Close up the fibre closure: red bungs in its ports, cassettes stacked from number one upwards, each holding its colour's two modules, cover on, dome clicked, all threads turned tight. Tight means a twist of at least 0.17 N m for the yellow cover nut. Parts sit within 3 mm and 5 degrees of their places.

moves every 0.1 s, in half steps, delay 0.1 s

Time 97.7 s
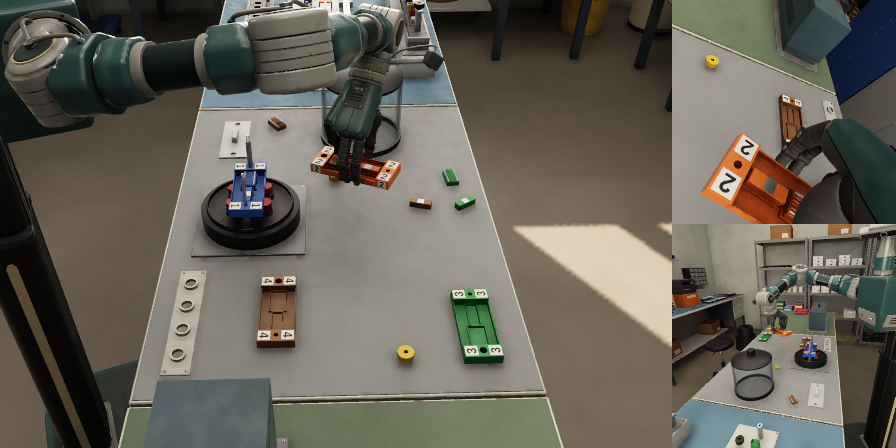C540 R506664489502600500452501412053t515514624i524581625m506581625r490540558l479540553e484592444

R392454522501570503500e486480467
R392478522501570503500r499501499l500501499e486488463
R392494522501570503500e487500459
R392500522501570503500e486512452
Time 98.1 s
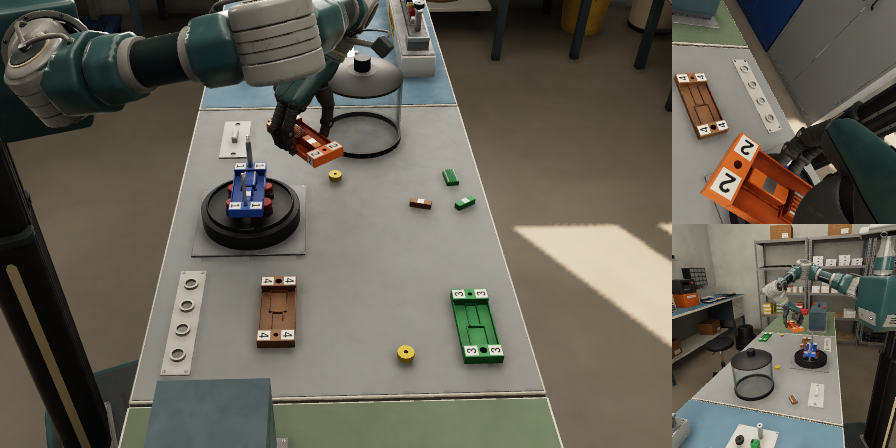C540 R484655493501600500416501446053t515514624i524581625m506581625r490541556l478541551e481585438

R396506522501568503500r500502500
R403514520501562503500
R425520515501546503500
R451524511501530503500
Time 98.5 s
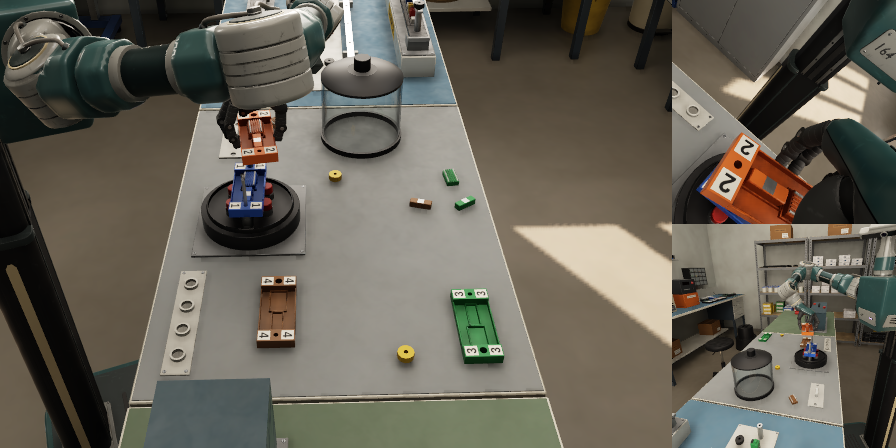C540 R464657497501600500401501489053t515514624i524581625m506581625r490543556l478542551e478587429

R475518506500516500500
hold
hold
hold
R497506501504500502500
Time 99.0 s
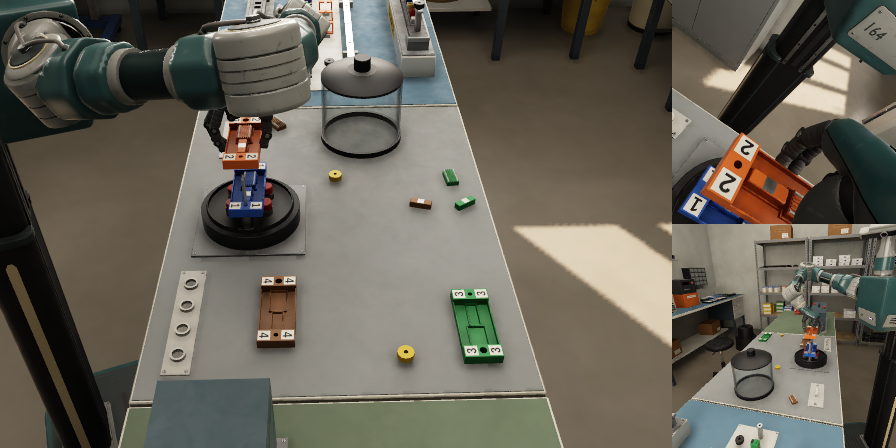C540 R459660498501600499400501498053t515514624i524581625m506581625r490543556l478542551e477588426

R497514501505502502500
R497522501
R497528501
R497532501
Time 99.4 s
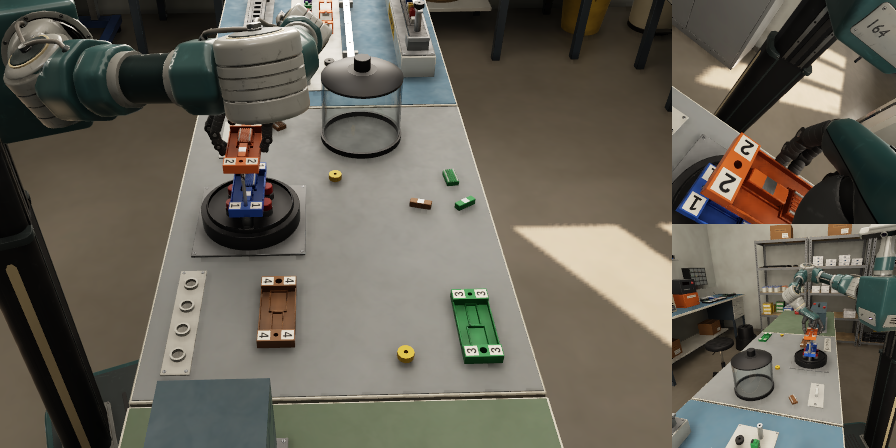C540 R459663498499600502400499499053t515514624i524581625m506581625r490543556l478542551e477590425

R497534501
R496540500
R497548501
R497550501e510518513
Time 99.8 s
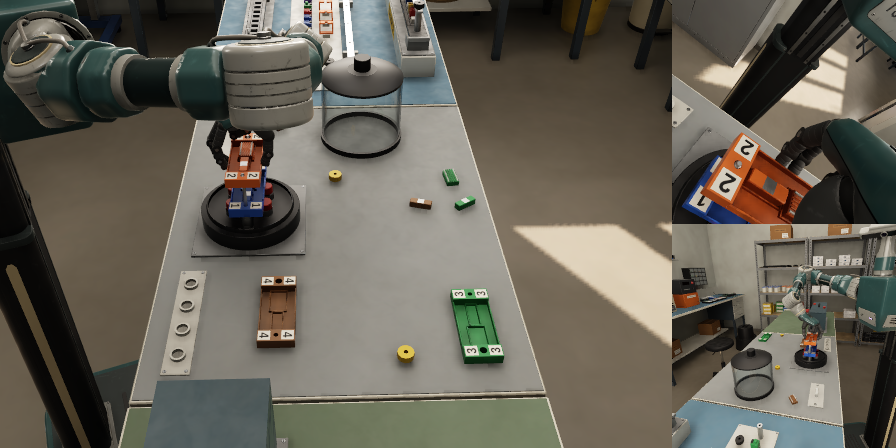C540 R459671498499600502400499499053t515513624i524581625m506581625r490543556l478542551e479594427

R497546503
R497534503
R497522501
R497510501
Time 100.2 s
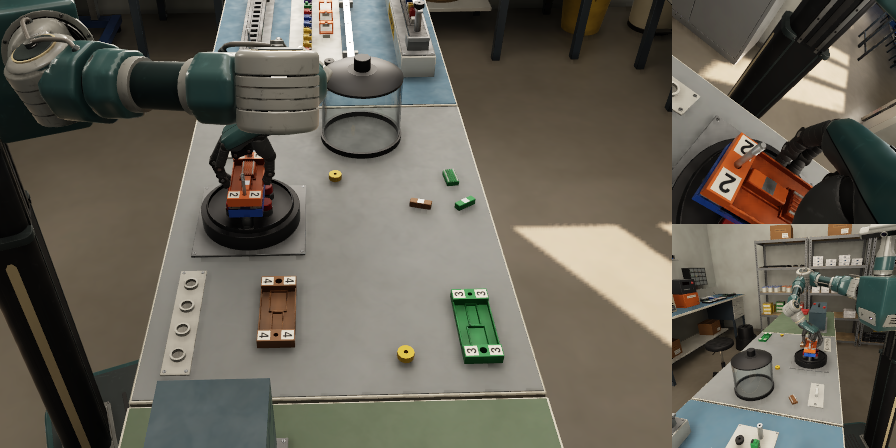C540 R459680498499600502400499499053t515513624i524581625m507581625r490543556l478542551e481598429

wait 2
Rt501512499i500494500m499494499
Rt500501500i500501500m500500501
Rt500499500m500501500
Rt500499500i500502500m500502500
Rt500498500i500502500m500502499
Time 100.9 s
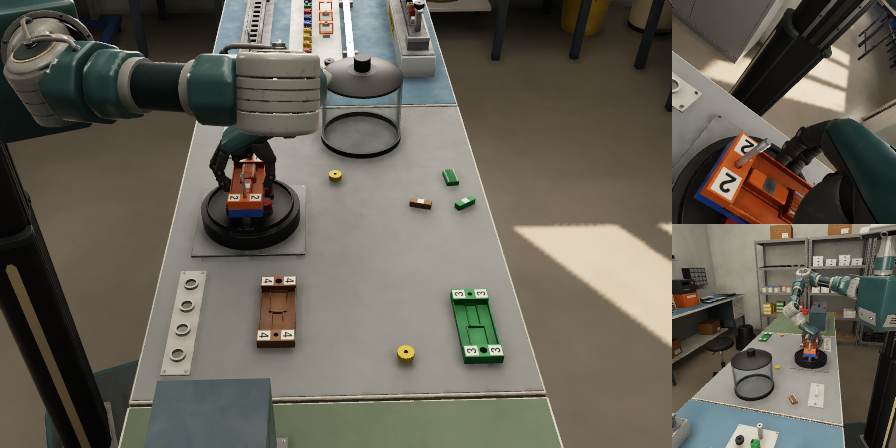C540 R459682498499600502400499499056t515511624i524582625m506583626r490543556l478542551e481598429

Rt500498500i500503500m500503500
Rt500494500i500504500m500505500r500498503l500499503
Rt500496500m500503500r500499503
Rr500498506l501498506
Rl500499503
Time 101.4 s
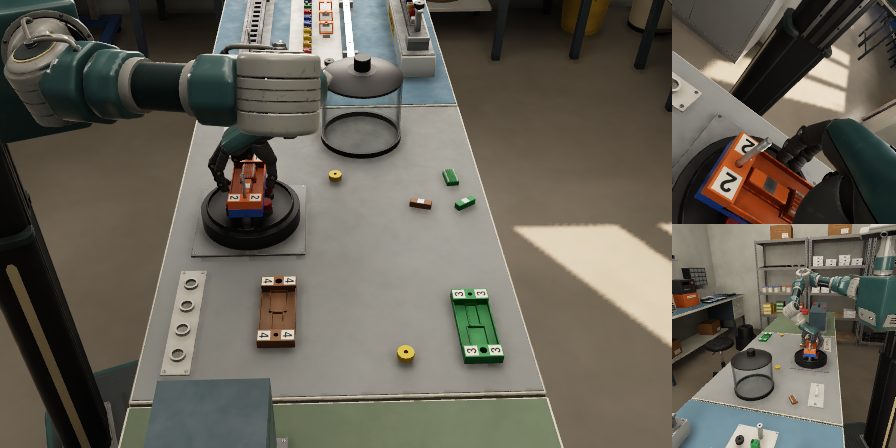C540 R459682498499600502400499499066t515507624i524587625m506587625r490542559l478541553e481598429

R497490501r500500504
R497476501r500500502l500500502
R503462503500494500500t500507500i500494500m500494500r500499503l501499504
R511454505500486500500t500512500i500489500m500489500
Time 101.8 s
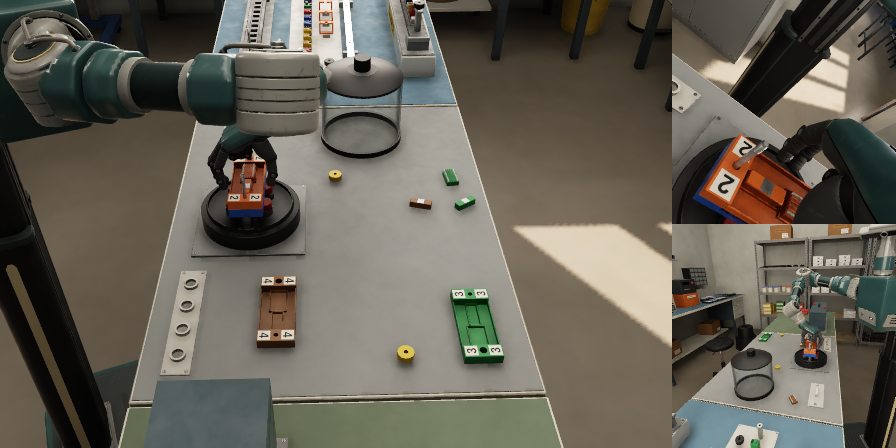C540 R459680498499600502400499499066t515506624i524587625m506587625r490541564l478540556e480597429

R527460512499472497500t500512500i500488500m500488500
R546480519499454497500t500501500i500499500m500499500
R559494524498438499500t500506500i499497500m500498500r500500499l500501499
R567500526500432500500t500499500i500497500m500498500r500501500l500501500e522498582
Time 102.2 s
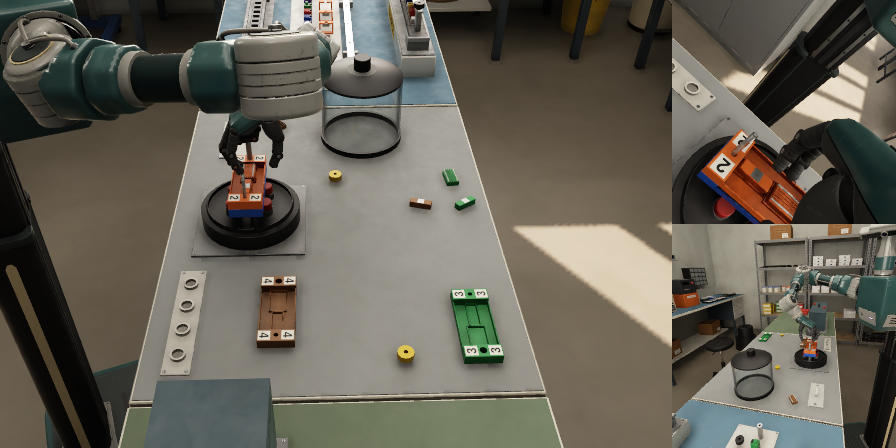C540 R465672500500600502402501479044t515517624i524576625m506576625r490540566l479539560e482594434

R570500525501430498500t500504500i500495500m500495500e517496580
R570500525499430497500i500499500m500499500r500500501
R570500525499428497500t501511498i500496499m500496499r500500499l500500499
R570500525499428497500t500501500i500498500m500498500r500499500l500499500
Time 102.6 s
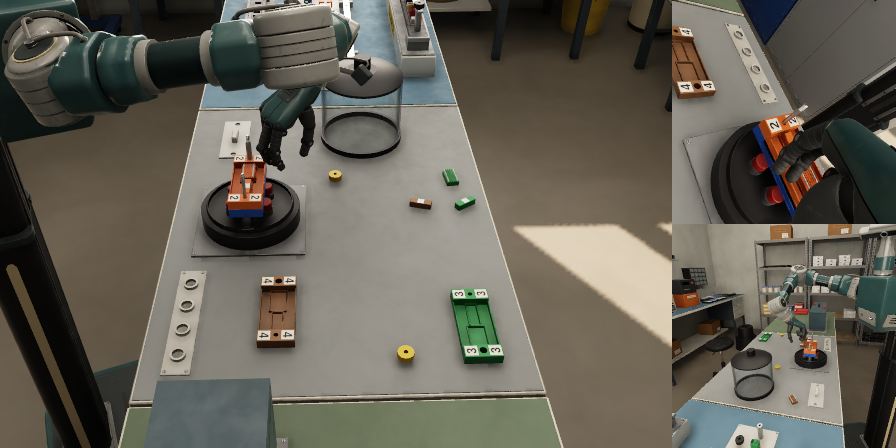C540 R482672506499600502429500430039t515520624i524573625m506574625r490540566l478540560e486594454

R570500525500428496500t500503500i500497500m500497500
R572500526502428496500t500509498i499494499m500494499r500500498l501500498
R572500526501428498500t500499500i500501500m500500501r500501500l501500500e498494543
R572500526499428497500t500496501m500502501r500500501
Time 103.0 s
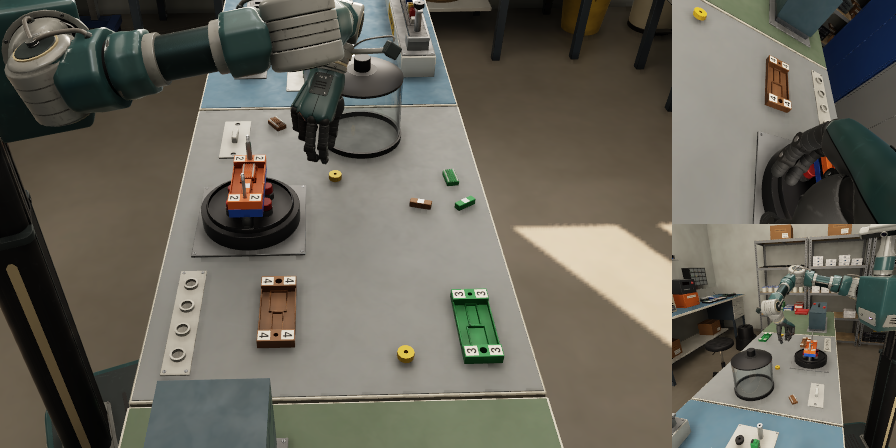C540 R496672510499600502467501405029t515526624i523569625m506570625r490540565l478539559e486594462

R572498526500428496500
R570500525502428496500m500501500
R571500523502428496500
R573500524502428496500
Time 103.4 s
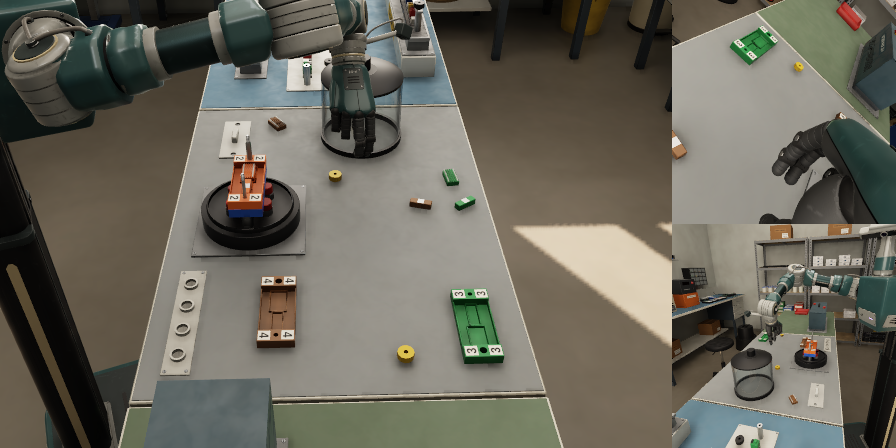C540 R511672515499600501518501402035t515522625i524572625m506572626r490540566l479539560e486593468

R572498526501428498500
R572498526499428497500
R572500526502428496500e500496489
R572502526502428496500
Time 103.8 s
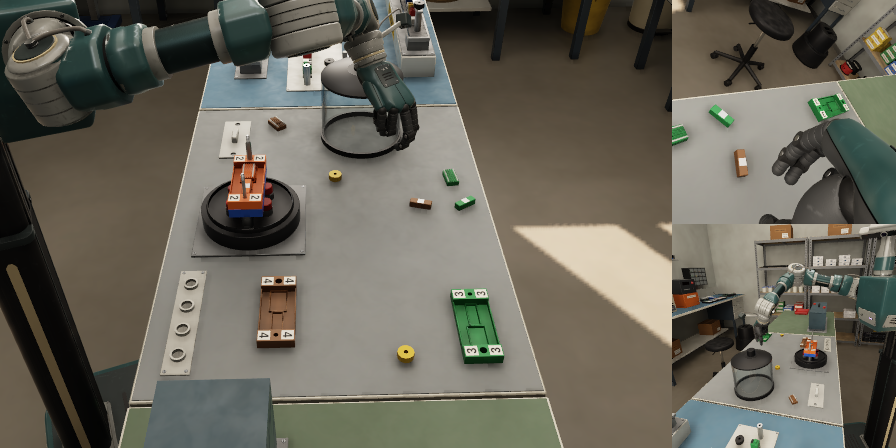C540 R527672520499600500565501424035t515522625i524572625m506572626r490540566l479539560e486592467

R573514524502428496500
R572540526501428498500
R570564525503430499500
R568582524503432499500
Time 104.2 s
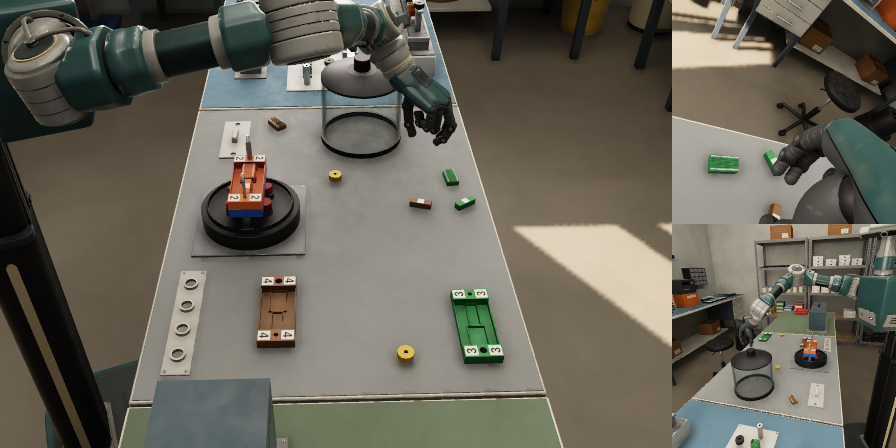C540 R542676526499600500594501466035t515522625i524572625m506572626r490540566l479539560e486595465

R557578519503442497500
R537558514502458496500
R520532509502476496500
hold
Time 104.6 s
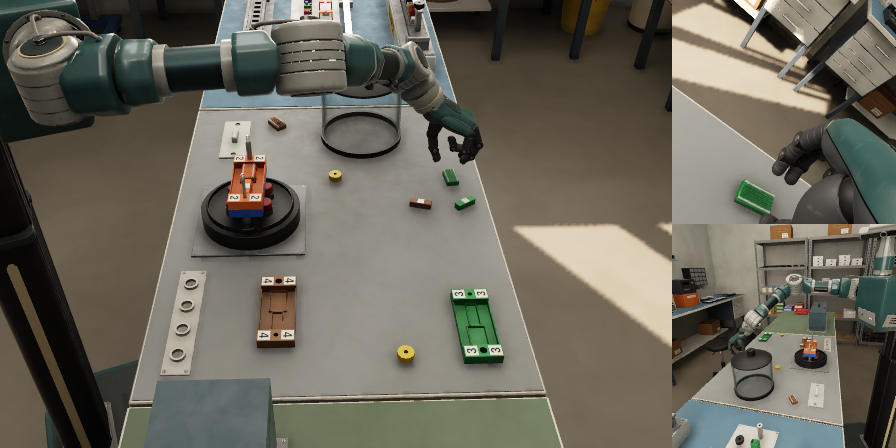C540 R555691530499600500600501506035t515522625i524572625m506572626r490540566l479539560e488607465

R499502502503498499500
hold
hold
R496506498
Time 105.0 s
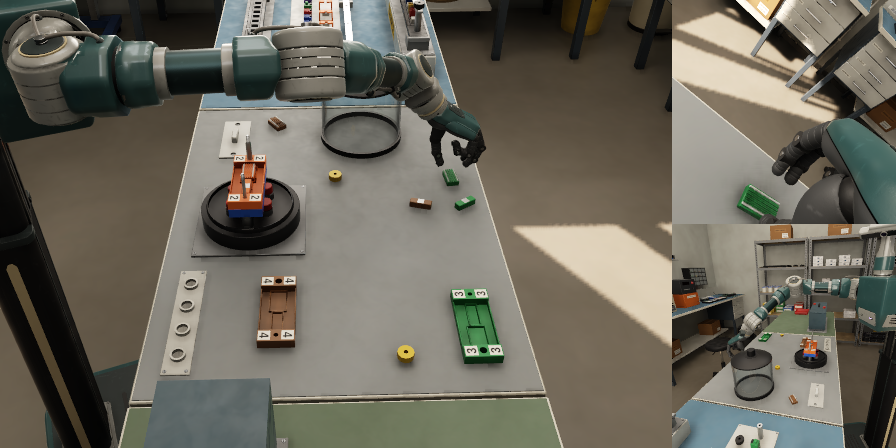C540 R556693530500600500599500510035t515522625i524572625m506572626r490540566l479539560e488608465

R496516498t500504500i500498500m500497500
R496530500t500506500i500495500m500494500
R495538502t500506500
R496534500t500505500i500495500m500494500e500538504
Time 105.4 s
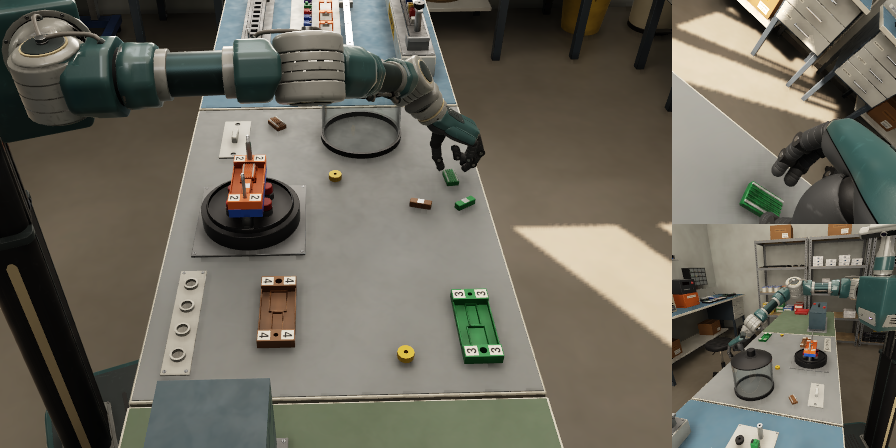C540 R556696530500600501599500510029t515525625i524570625m506569626r490540566l479539560e488610466

R498522499t500505500i500495500m500494500e500534500
R498510499t499500500i500495500m500499500
Rt500502499i500499500m500498499
Rt500509497i500498499m500496498r500500499l500500499
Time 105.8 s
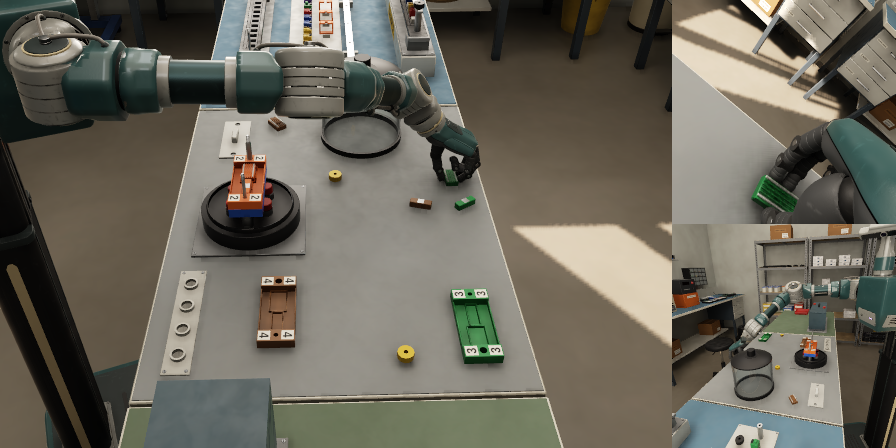C540 R556701530500600501599500510021t515528625i524565626m506564626r490540566l479539560e488615466

Rt502516495i499495498m500493497r500500497l500500498
R497498501t502519495i499493498m499491497l501500497
R497484501i499492498r500500497
R497468497t502517495r500500497l501500497
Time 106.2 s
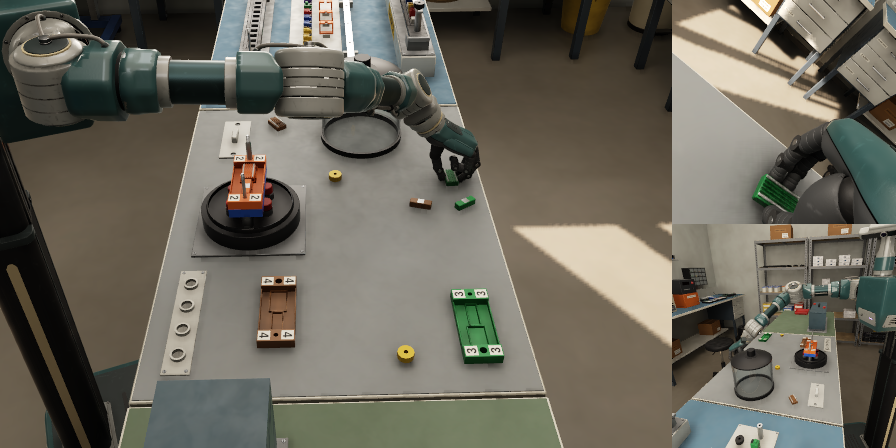C540 R556701530500600501599500510019t515530624i524565625m506564626r490540563l479539557e488615465

R496448479m500491496r500500497
R494444454r500500497l500500498
R495456419500502500500t501516495r500500497l500500498
R494480392
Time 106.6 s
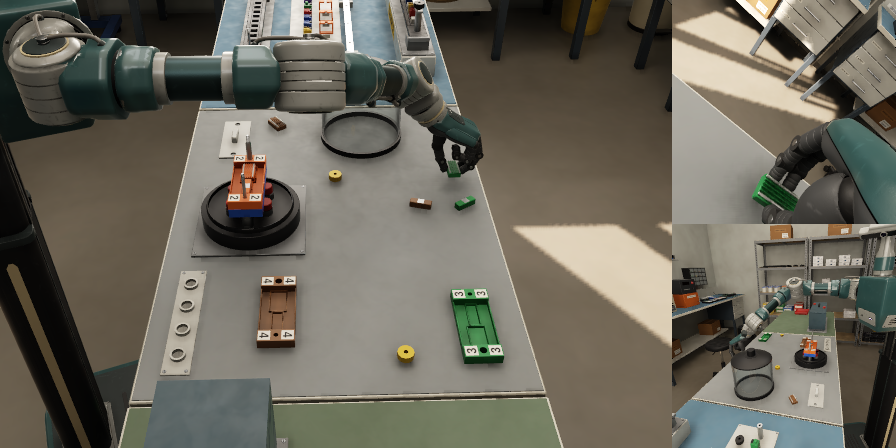C540 R556693525500600501599500510019t516530624i524565625m506564625r491540560l479539555e488609459

R494496377500504500500r500501498l500501498
R495500375
R493500374500504500500e469506398
R493498374r499501499l500501499e464510403
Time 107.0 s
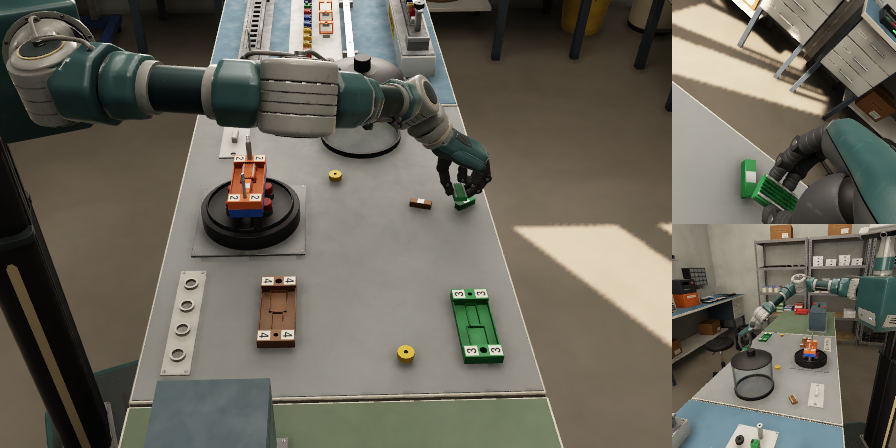C540 R555691501501600501600499508019t516530624i524564625m506564625r491540558l479540552e485606438

R493500374499502502500e459512410
R493500374499504502500e457506419
R493500374r500501499l500501499e453502424
R495498375500504500500e449510427
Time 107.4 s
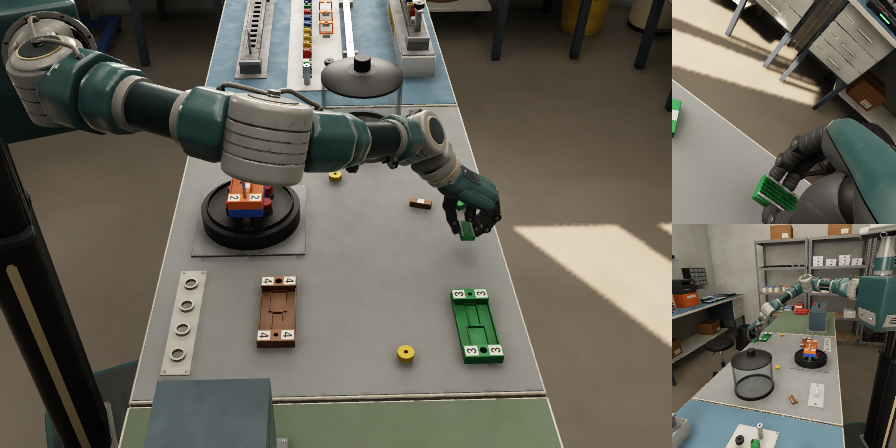C540 R554691474500600501600500506019t516530624i524564625m506564625r490541557l479541551e476607418

R495498373e446520430
R494500372498504499500r500502499e446518439
R494506377498504499500e455510454
R494512390
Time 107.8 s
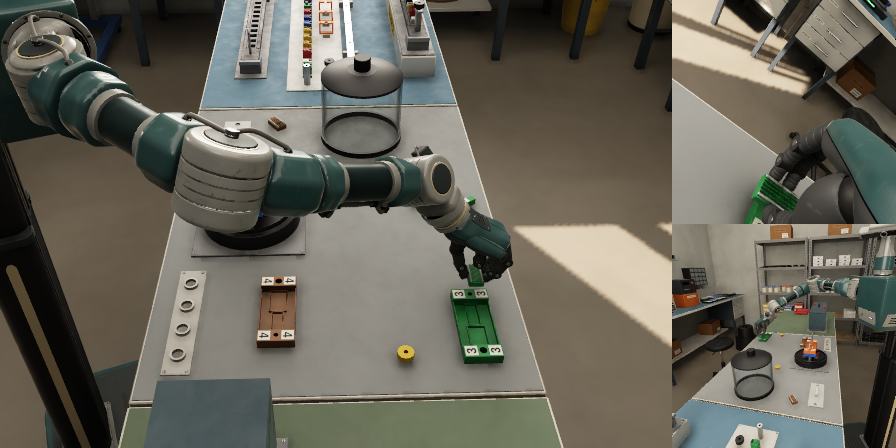C540 R553691446500600501600500503019t516530624i524564625m506564625r490542556l478542551e465610403

R495520417500502500500
R495524447
R497516477
hold
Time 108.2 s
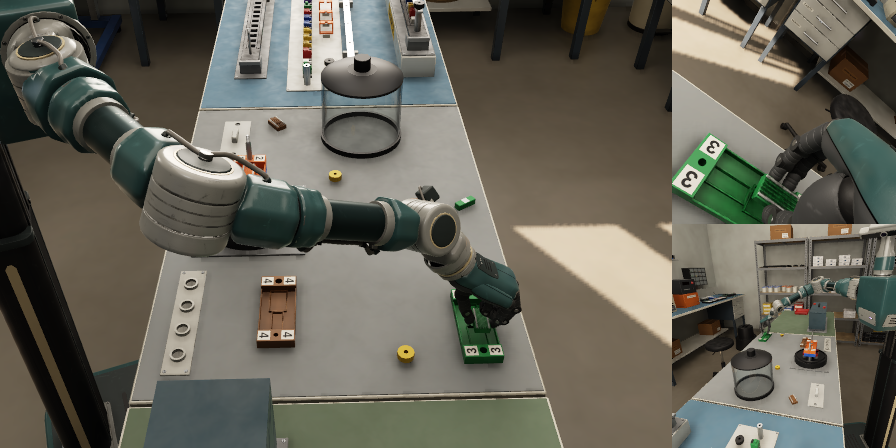C540 R553695428500600501600500502019t516530624i524564625m506564625r490543555l478542551e459612397

R497498503
hold
hold
hold
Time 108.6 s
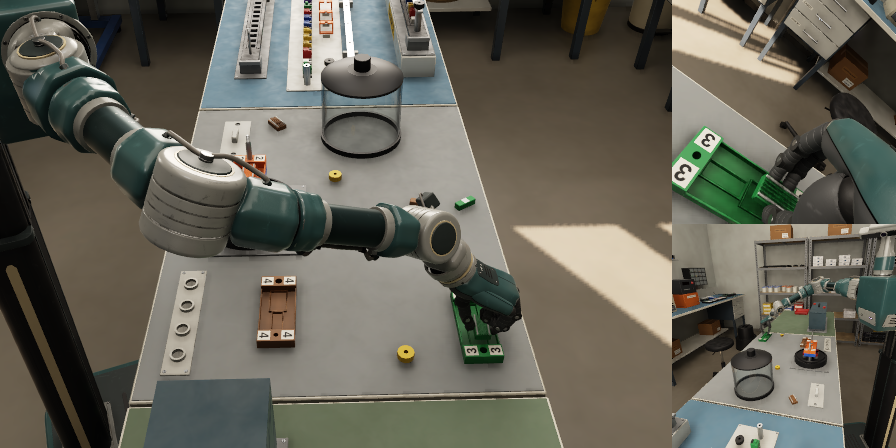C540 R553696427500600501600500502019t516530624i524564625m506564625r490543555l478542551e459612397

R495508502499496497500
R493518501499492497500
R493524501
R497522503500496500500
